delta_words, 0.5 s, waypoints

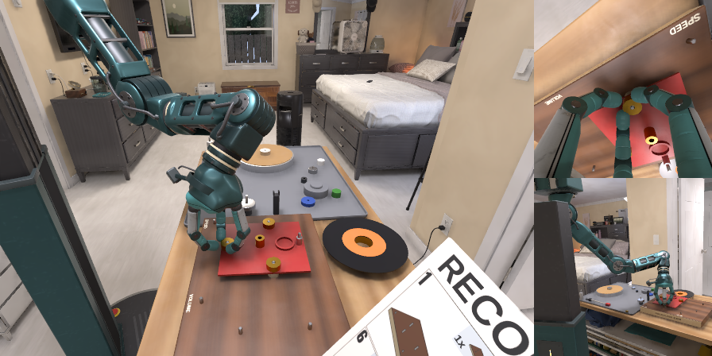R -91 350 403, -2 100 -1, 83 3 56, 19, tips 0 -11 148, 18 10 152, -19 11 153. Base. Camera 423, 0 47 88, 100 1 0

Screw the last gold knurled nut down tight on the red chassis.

R right 11 up 13 away 7 tipaway 1 ccw 31 tipright 1 open 20t500485505i505503501m496502500 B500500500
